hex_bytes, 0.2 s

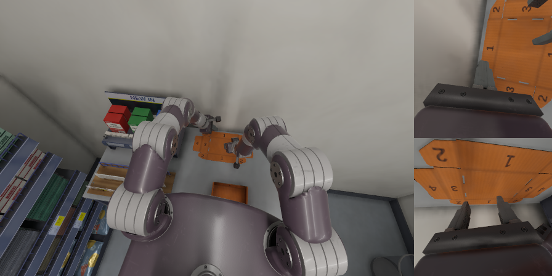R 135 868 496, -9 82 57, -99 0 -16, 60. L 46 861 597, 50 83 26, -14 37 -92, 0. Base. Camera 930, 0 85 53, 100 0 0

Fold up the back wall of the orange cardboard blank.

81C8218898008008005C8800800800800800800FF1800800800
